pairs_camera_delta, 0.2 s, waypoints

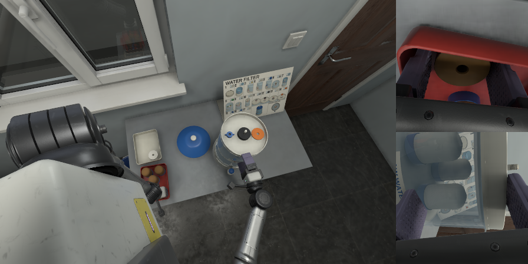R 208 129 769, -24 -83 51, -4 -51 -86, 94. L -216 348 962, 0 36 93, -98 19 -7, 66. Base. Head 60 69. Camera 1820, 0 -36 -93

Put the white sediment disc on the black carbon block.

R: position x=-1 y=+3 z=+3 rotation rx=-0.9 ry=+0.7 rz=+0.4 | L: position x=+0 y=-1 z=-4 rotation rx=-0.1 ry=+0.1 rz=+0.4 | base forward=+0 left=+0 turn_left=+0.0 | head pan=-0.1 tilt=+0.0
